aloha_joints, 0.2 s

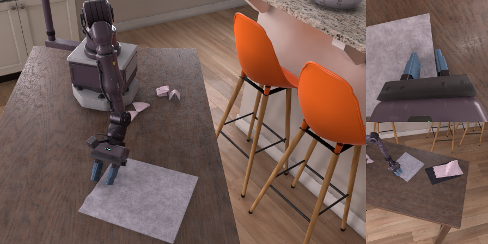R joints -21 61 9 108 -135 42 -18, 444 160 953, 71 -8 -70, -11 -99 0, 35. Camera 1147 490 1787, -77 -12 -63, -20 98 6
[-0.370, 1.063, 0.152, 1.891, -2.365, 0.727, -0.319, 0.37]

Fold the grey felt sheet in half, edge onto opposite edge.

[-0.373, 1.070, 0.152, 1.886, -2.363, 0.730, -0.319, 0.29]
